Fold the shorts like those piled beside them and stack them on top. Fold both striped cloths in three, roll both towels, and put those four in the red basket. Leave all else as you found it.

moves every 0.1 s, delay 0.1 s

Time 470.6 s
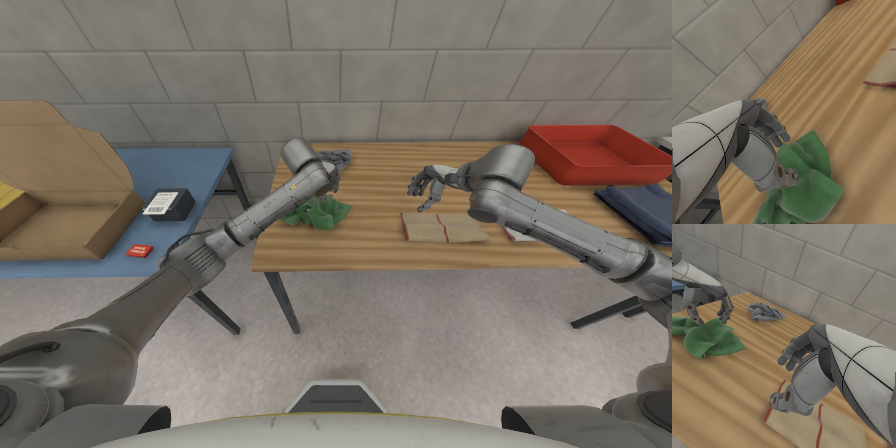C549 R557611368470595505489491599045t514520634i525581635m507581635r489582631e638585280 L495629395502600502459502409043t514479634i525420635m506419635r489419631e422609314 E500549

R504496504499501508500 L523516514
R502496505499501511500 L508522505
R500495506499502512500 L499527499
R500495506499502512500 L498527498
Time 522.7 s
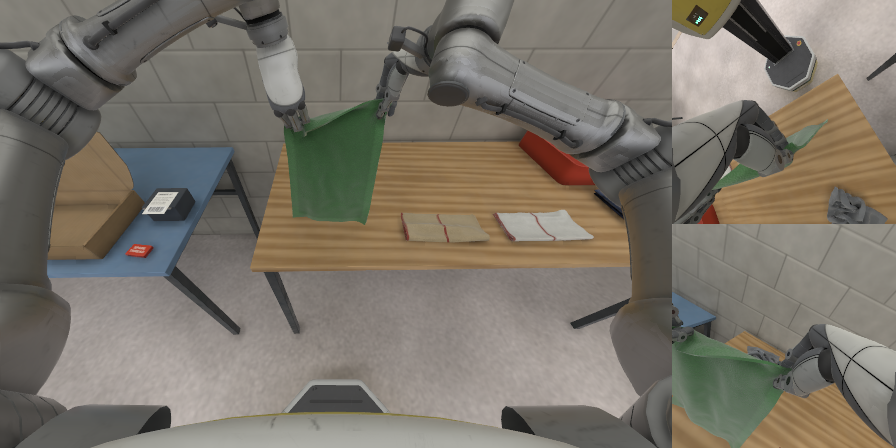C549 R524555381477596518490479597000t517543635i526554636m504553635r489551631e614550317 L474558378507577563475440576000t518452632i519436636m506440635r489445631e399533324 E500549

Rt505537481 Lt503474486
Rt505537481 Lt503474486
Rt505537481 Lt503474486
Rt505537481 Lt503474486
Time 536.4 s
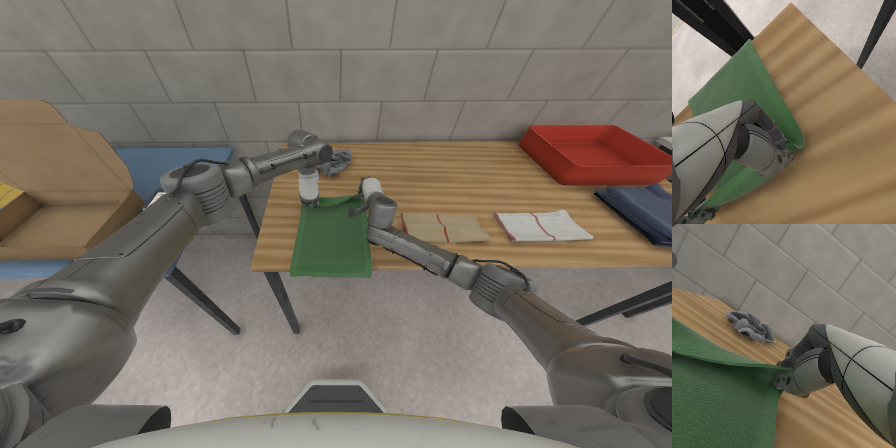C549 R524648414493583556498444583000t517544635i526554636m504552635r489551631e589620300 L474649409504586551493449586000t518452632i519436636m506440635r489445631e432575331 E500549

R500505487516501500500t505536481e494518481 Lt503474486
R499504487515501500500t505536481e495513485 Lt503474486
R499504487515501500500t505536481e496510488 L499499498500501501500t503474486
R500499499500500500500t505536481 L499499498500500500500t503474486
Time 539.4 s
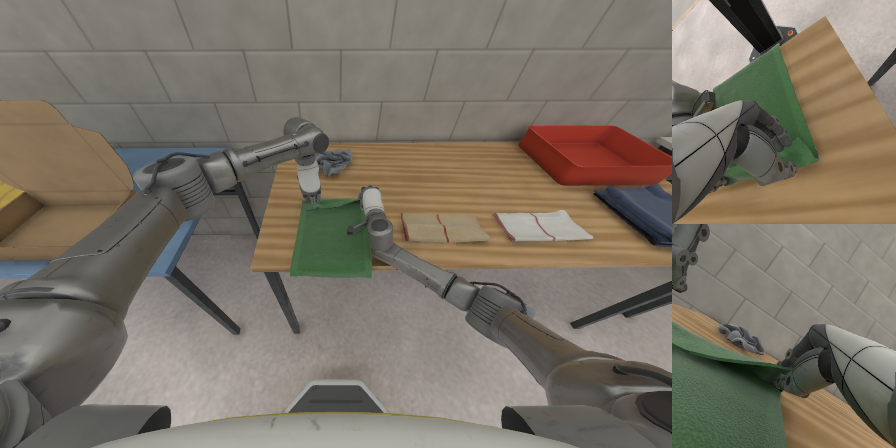C549 R524649410494569572499428569000t517544635i526554636m504552635r489551631e587627292 L473638405493586551473449582025t515470634i525430635m506429635r489429631e424572331 E500549

Rt505536481 L500495497498483497500
Rt505536481 L500495497498483497500
Rt505536481 L500496496498483497500e499499500
Rt505536481 L500496496498483497500e498497500
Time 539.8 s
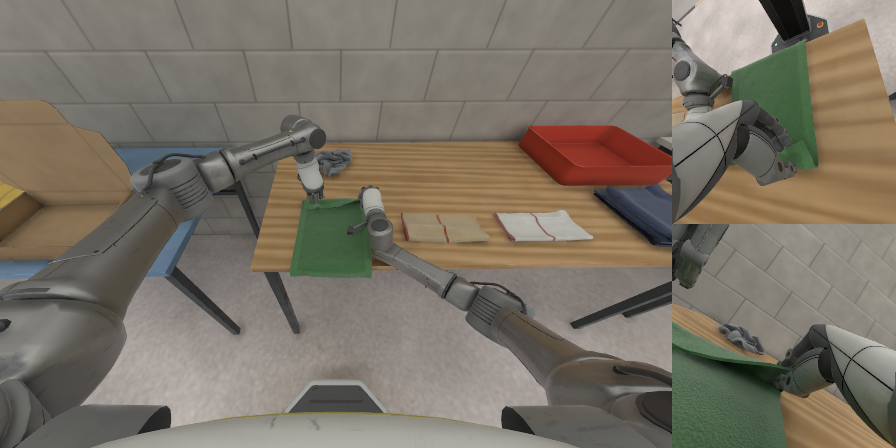C549 R525649410494569572499428569000t517544635i526554636m504552635r489551631e587627292 L473636404485588546451453574025t515470634i525430635m506429635r489429631e423572331 E500549

Rt505536481 L500495497499483497500e498500500
Rt505536481 L500495497499483496500e497502500
Rt505536481 L500495496498483496500
Rt505536481 L500495496498483497500
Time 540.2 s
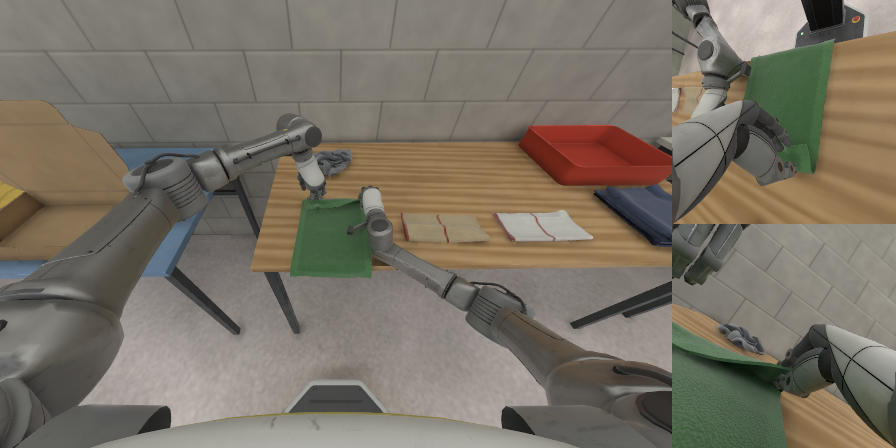C549 R525649410494569572499428569000t517544635i526554636m504552635r489551631e587627292 L473635403479590539432458560024t515470634i525430635m506429635r489429631e420572331 E500549

Rt505536481 L500495497498483497500
Rt505536481 L500495497498483497500
Rt505536481 L500496497498483497500
Rt505536481 L500498498498483497500
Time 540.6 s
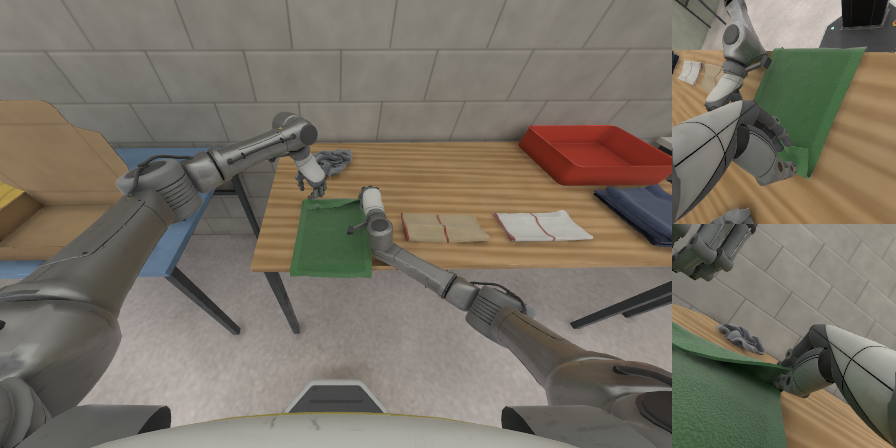C549 R525649410494569572499428569000t517544635i526554636m504552635r489551631e587627292 L473633402474592530418462543024t515470634i525430635m506429635r489429631e417572330 E500549

Rt505536481 L500499499498482497500
Rt505536481 L500499499498482497500
Rt505536481 L500498498498482496500
Rt505536481 L500498498498483496500
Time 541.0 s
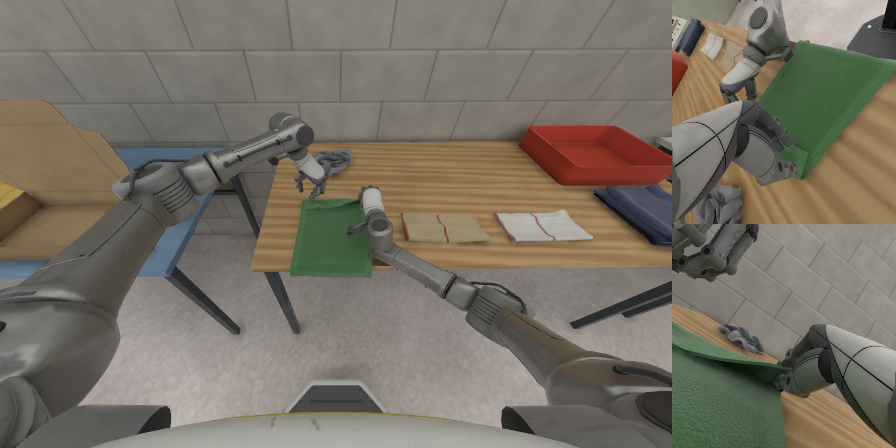C549 R525649410494569572499428569000t517544635i526554636m504552635r489551631e587627292 L473633401471594520408467521024t515470634i525430635m506429635r489429631e415574329 E500549

Rt505536481 L499499499498483497500
Rt505536481 L500500499498482497500
Rt505536481 L500499498498482497500
Rt505536481 L500498498498482497500
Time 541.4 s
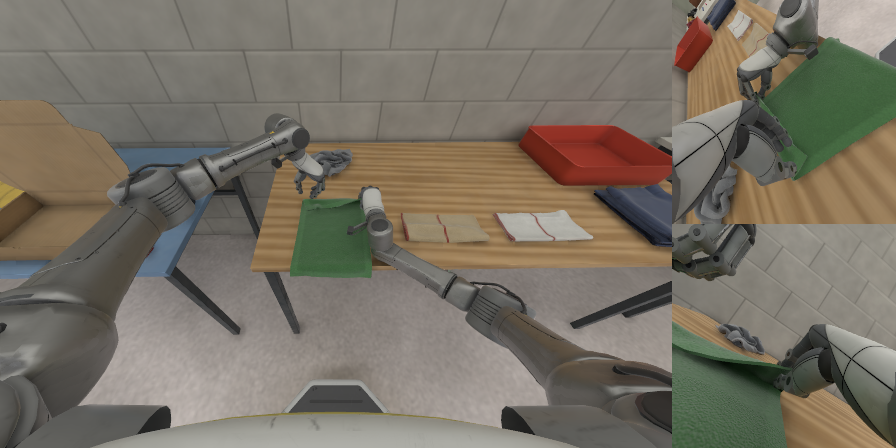C549 R525649410494569572499428569000t517544635i526554636m504552635r489551631e587627292 L473633400472596509404472498024t515470634i525430635m506429635r489429631e413576328 E500549

Rt505536481 L499499499497482496500
Rt505536481 L499499499497483496500e496502498
Rt505536481 L499499498498483497500
Rt505536481 L500499498498482497500
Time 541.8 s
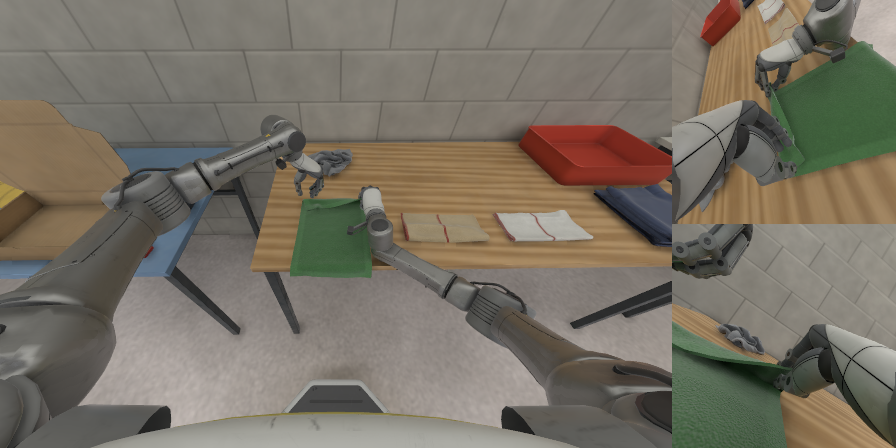C549 R525649410494569572499428569000t517544635i526554636m504552635r489551631e587627292 L473632400476597499406476475024t515470634i525430635m506429635r489429631e410577326 E500549

Rt505536481 L499500498498482497500
Rt505536481 L499499499498482497500
Rt505536481 L499499499498483497500
Rt505536481 L500500500499483497500
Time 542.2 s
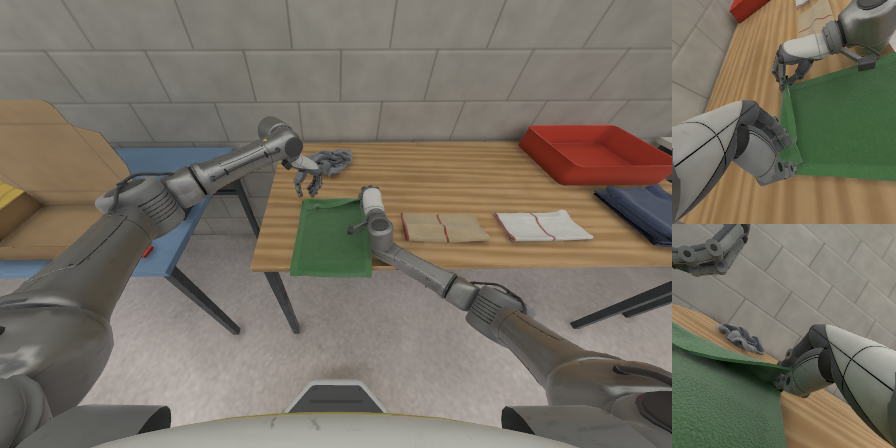C549 R525649410494569572499428569000t517544635i526554636m504552635r489551631e587627292 L473633399481598490415479452024t515470634i525430635m506429635r489429631e407579325 E500549

Rt505536481 L500500501500483497500
Rt505536481 L501501501500483497500
Rt505536481 L501501501500483497500
Rt505536481 L501501501500483497500
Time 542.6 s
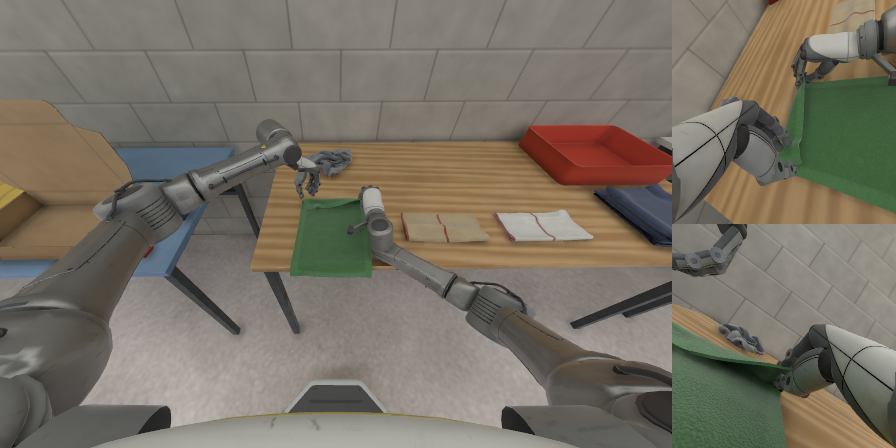C549 R525649410494569572499428569000t517544635i526554636m504552635r489551631e587627292 L473633400488598485428481433024t515470634i525430635m506429635r489429631e405581323 E500549

Rt505536481 L501501500500484497500
Rt505536481 L500501500500483497500
Rt505536481 L500501500500483498500e500504498
Rt505536481 L501501501500483498500
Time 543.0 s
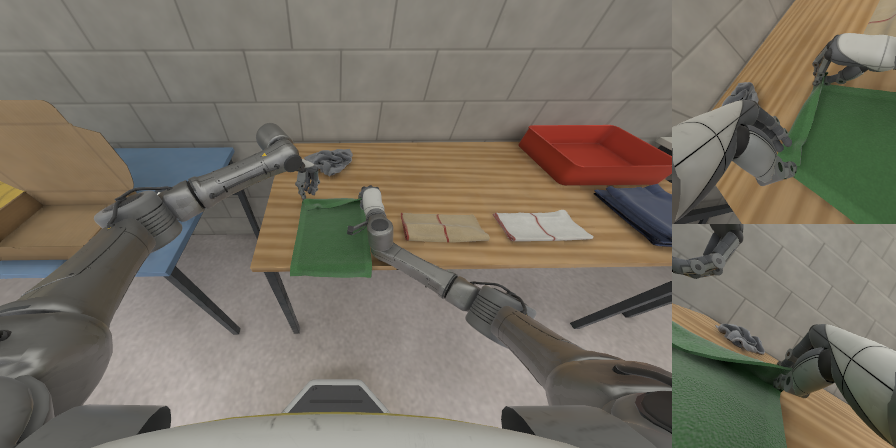C549 R525649410494569572499428569000t517544635i526554636m504552635r489551631e587627292 L474634401497599483446484417024t515470634i525430635m506429635r489429631e404585321 E500549

Rt505536481 L500501501500483497500
Rt505536481 L501501500500483497500
Rt505536481 L501501500500484497500
Rt505536481 L501500500500484498500
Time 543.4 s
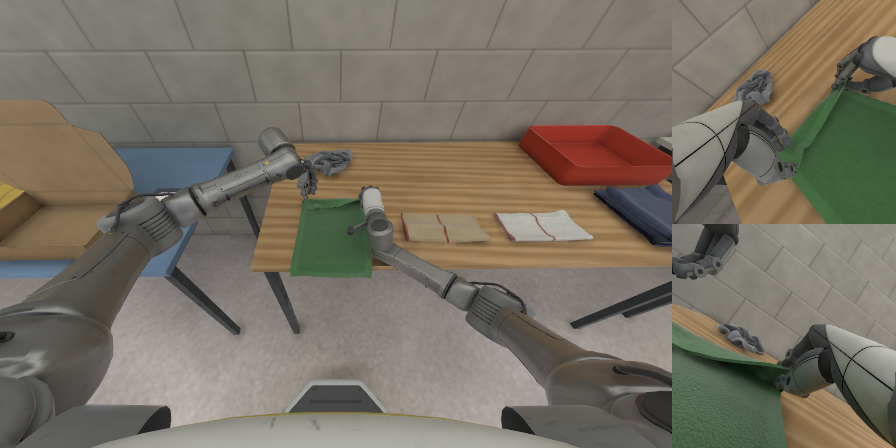C549 R525649410494569572499428569000t517544635i526554636m504552635r489551631e587627292 L475635401505598483467485407024t515470634i525430635m506429635r489429631e404588320 E500549

Rt505536481 L500501500500483498500
Rt505536481 L500501501500483497500
Rt505536481 L501501500500487498500
Rt505536481
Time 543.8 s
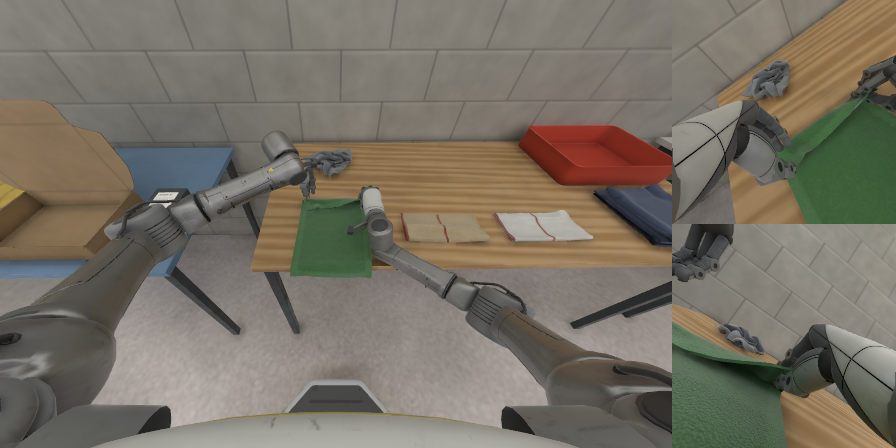C549 R525649410494569572499428569000t517544635i526554636m504552635r489551631e587627292 L475635402512598485489486402024t515470634i525430635m506429635r489429631e405591319 E500549

Rt505536481
Rt505536481 L499499499
Rt505536481
Rt505536481
Rt505536481
Rt505536481 L501499499
Rt505536481
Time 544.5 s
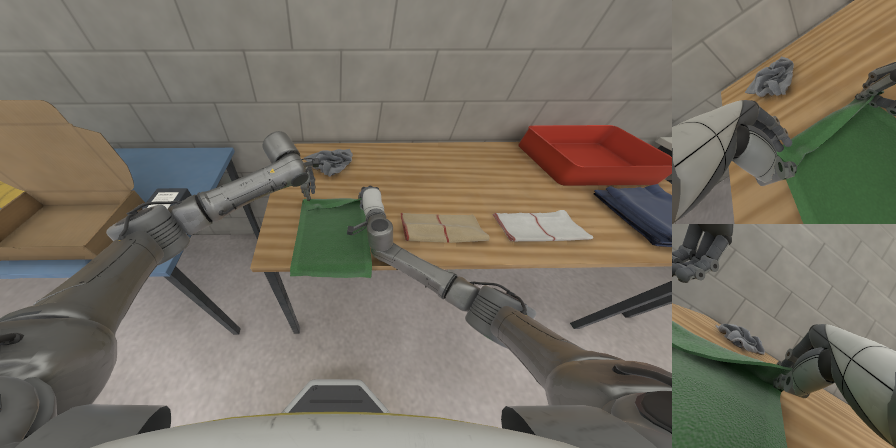C549 R525649410494569572499428569000t517544635i526554636m504552635r489551631e587627292 L475635402513598485492486401024t515470634i525430635m506429635r489429631e406592319 E500549

Rt505536481
Rt505536481
Rt505536481
Rt505535482
R500498498498500500500t503524489i496488494m501497497r500505500
R500498496496500500500t500504497i499503499m501508500r500511500
R500497496495500500500t498491500i499509499m502515501r500514500
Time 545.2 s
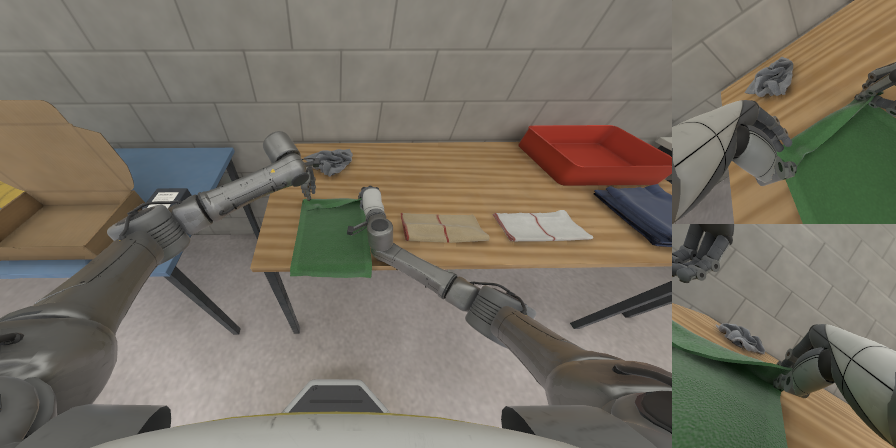C549 R525649410494570571499429570000t517544635i526554636m505553635r489552631e587627292 L475635402513598485492486401024t515470634i525430635m506429635r489429631e406592319 E500549

R500498496495500500500t498488500i498513500m502514501r500511500
Rt498486501i498512499m502512500r500507500
Rt499494500i499506500m500503500
Rt500499500i500501500
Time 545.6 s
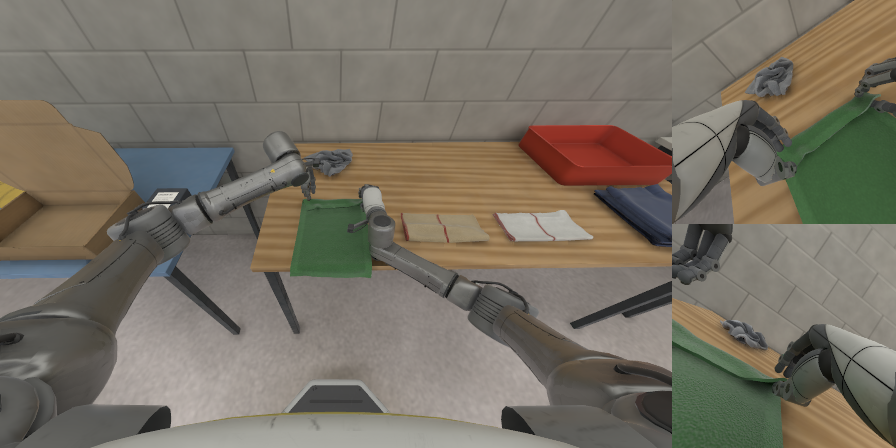C549 R525649409494574567499433574018t516534634i525568635m507568635r489567631e589627292 L475635402513598485492486401024t515470634i525430635m506429635r489429631e406592319 E500549

Rt500502500
Ri500498500m500499500
Ri500499500
R500498498
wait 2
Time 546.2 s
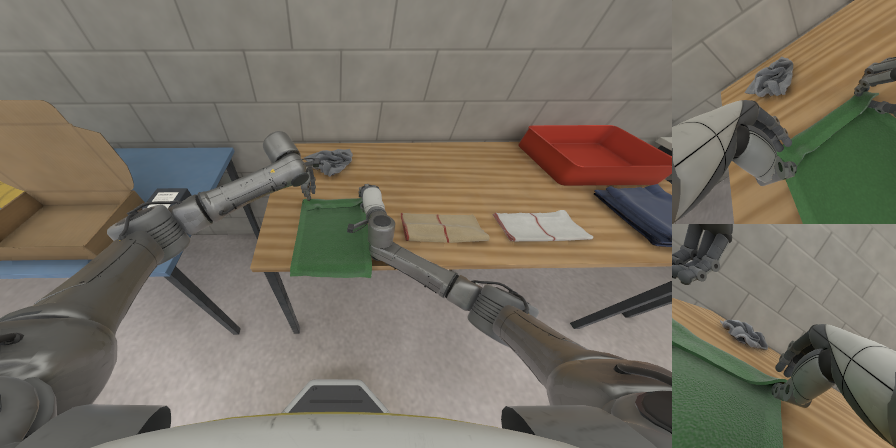C549 R525649408494574567499433574018t516533634i525568635m507568636r489568631e589627292 L475635402513598485492486401024t515470634i525430635m506429635r489429631e406592319 E500549

R500499497
R500499491498500500500
R500499485495500500500
R501499482494500499500
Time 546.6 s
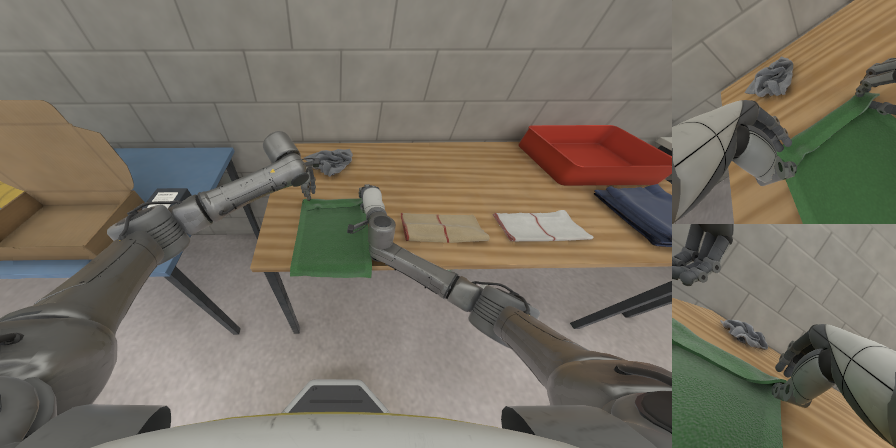C549 R525649407494575566499434575018t516533634i525568635m507568635r489568631e589627291 L475635402513598485492486401024t515470634i525430635m506429635r489429631e406592319 E500549

R501499481494500499500
R500499481495500500500
R500499482495500500500e508498498
R500499488
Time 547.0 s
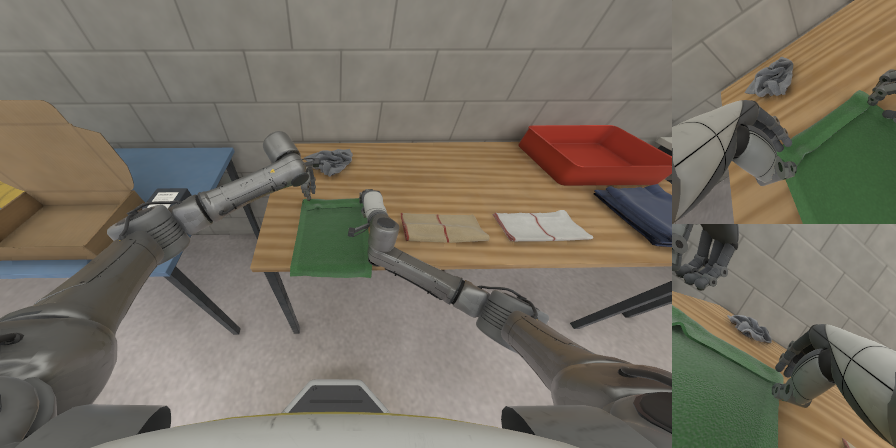C549 R525649399494580560499440580018t516533634i525568635m507568635r489568631e593627289 L475635402513598485492486401024t515470634i525430635m506429635r489429631e406592319 E500549

hold
R499500499499500500500
hold
hold
